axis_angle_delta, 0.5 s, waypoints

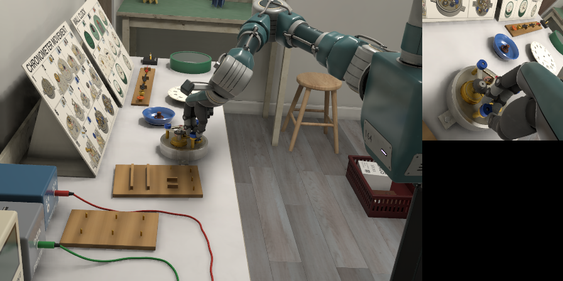R 442 -280 72, 4 -6 -100, 39 -92 7, 2, tips 7 38 122, 24 58 126, 6 52 124, -10 43 55, -22 42 51. Camera 600 920 623, -15 -89 -43, -99 13 8

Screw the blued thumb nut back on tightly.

position: 0.3 0.3 0.0; rotation: -0.02 0.01 -1.00 49.0; gripper: 0.0; thumb: 0.5 0.4 -0.1; index: -0.1 -0.5 -0.2; middle: 0.0 -0.2 -0.1; ring: 0.0 0.0 0.0; little: 0.1 -0.1 0.1
